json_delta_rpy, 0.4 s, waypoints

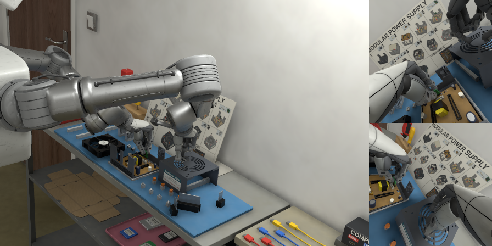R 644 -173 111, 0 0 -100, 87 49 0, 9, tips 17 33 123, 18 69 123, 7 47 80, -11 43 71. L 620 -4 72, 17 -2 -99, -99 -4 -17, 0, tips 17 -42 134, 27 -57 136, 7 -59 135, -11 -47 60. Base. Camera -435 -1270 922, 64 65 -41, 74 -67 9

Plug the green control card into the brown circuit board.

{"right": {"position": {"x": 0.0, "y": 0.1, "z": 0.0}, "thumb": {"thumb_x": 0.0, "thumb_y": 0.4, "thumb_z": -0.1}, "index": {"index_x": 0.3, "index_y": -0.9, "index_z": 0.6}, "middle": {"middle_x": -0.1, "middle_y": 0.1, "middle_z": 0.2}, "ring": {"ring_x": 0.0, "ring_y": 0.0, "ring_z": 0.1}}, "left": {"position": {"x": -1.5, "y": -0.8, "z": -1.7}, "rotation": {"roll": 0.2, "pitch": 1.0, "yaw": -0.7}, "thumb": {"thumb_x": 2.1, "thumb_y": -15.3, "thumb_z": -5.0}, "index": {"index_x": -3.9, "index_y": 10.0, "index_z": -3.8}, "middle": {"middle_x": -0.5, "middle_y": 5.2, "middle_z": -2.6}, "ring": {"ring_x": 0.0, "ring_y": -0.1, "ring_z": 0.0}}}
